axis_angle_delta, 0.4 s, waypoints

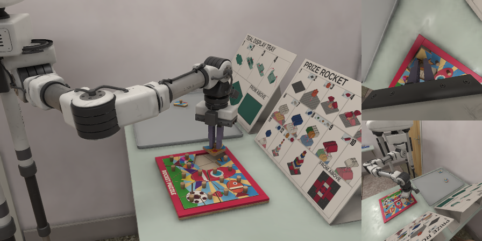R 734 -135 53, 0 0 -100, 77 -64 0, 11. Base. Camera 472 -994 526, 17 90 -41, 98 -19 -2

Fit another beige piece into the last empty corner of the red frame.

position: 0.0 0.1 -1.8; gripper: 0.0
base: 0.0 0.0 0.0
